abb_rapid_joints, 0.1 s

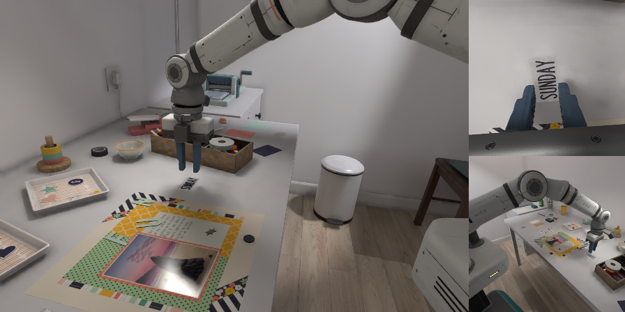R joints -55 62 58 0 60 71, 462 583 788, 0 -1 -100, -27 -96 1, 26. Torso joints 446. Camera -210 505 1106, 92 -4 -39, -3 -100 4
MoveAbsJ [-55.5,62.4,58.2,-0.4,59.9,71.4], vmax, fine, tool0;
g_MoveTo 25.8;
Set_torso [446.0];

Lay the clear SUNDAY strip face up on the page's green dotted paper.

MoveAbsJ [-55.5,62.9,58.1,-0.4,59.5,71.5], vmax, fine, tool0;
g_MoveTo 13.8;
